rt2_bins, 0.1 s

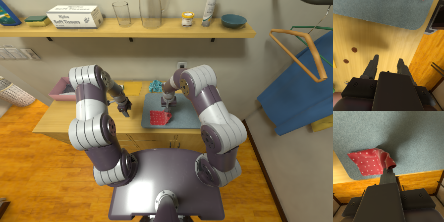R 443 -13 1021, 1 -1 -100, 4 -100 1, 2. L 445 284 986, 0 0 -100, -100 1 0, 54. Base. Head 0 57. Camera 13 2 1678, 54 0 -84, 0 -100 0

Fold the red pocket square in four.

0 128 129 123 128 128 128 255 128 128 128 128 128 128 108 128 128 128 128 128
